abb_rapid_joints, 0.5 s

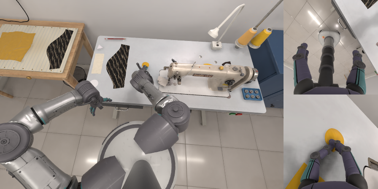R joints 71 6 -22 49 -113 -25 -142, 426 -403 9, 50 -65 -57, -36 -76 55, 0, tips 0 2 95, 8 2 98, -8 10 99. L joints 117 9 67 105 113 67 -4, 276 -8 241, 0 0 -100, 0 -100 0, 83, tips 0 50 96, 8 -49 97, -8 -49 97. Torso joints 365. Camera 23 -36 821, 29 -24 -93, -65 -76 0
T_ROB_R: MoveAbsJ [70.9,5.7,-22.5,49.0,-113.3,-25.4,-141.6], vmax, fine, tool0;
T_ROB_R: g_MoveTo 0.0;
T_ROB_R: Set_thumb [0.0,1.6,95.2];
T_ROB_R: Set_index [7.6,2.0,98.4];
T_ROB_R: Set_middle [-7.6,10.2,98.5];
T_ROB_L: MoveAbsJ [117.3,8.8,66.9,105.4,113.2,66.8,-3.8], vmax, fine, tool0;
T_ROB_L: g_MoveTo 83.2;
T_ROB_L: Set_thumb [0.0,50.0,96.0];
T_ROB_L: Set_index [7.6,-49.3,96.7];
T_ROB_L: Set_middle [-7.6,-49.3,96.7];
Set_torso [365.4];

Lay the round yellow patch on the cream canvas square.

T_ROB_R: MoveAbsJ [75.5,3.3,-24.3,57.9,-120.3,-29.3,-132.4], vmax, fine, tool0;
T_ROB_R: Set_thumb [0.0,8.0,91.6];
T_ROB_R: Set_index [7.6,-8.7,93.6];
T_ROB_R: Set_middle [-7.6,-2.0,94.4];
T_ROB_L: MoveAbsJ [117.3,8.8,66.9,105.5,113.2,66.8,-3.7], vmax, fine, tool0;
